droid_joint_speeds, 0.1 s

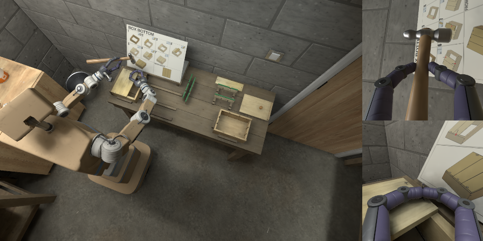R joints 51 6 -56 26 -14 41 124, 624 -42 83, 59 81 -3, 81 -59 0, 0, tips 0 -6 130, 0 6 130. L joints 24 -2 -27 86 -4 -5 10, 590 4 242, 83 -52 19, 16 -11 -98, 15, tips 0 16 145, 0 -16 146. Torso joints 512. Base. Camera -14 -662 1385, 29 12 -95, 35 -94 -1

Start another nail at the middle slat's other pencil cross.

[0.00, 0.01, 0.00, 0.01, 0.00, 0.00, 0.00, 1.00, 0.000, 0.000, 0.000, 0.000, 0.000, 0.000, 0.00, -0.01, -0.01, 0.02, 0.01, -0.03, 0.00, 0.99, 0.000, 0.000, 0.000, 0.000, 0.000, 0.000, 0.000, 0.000, 0.000, 0.00]
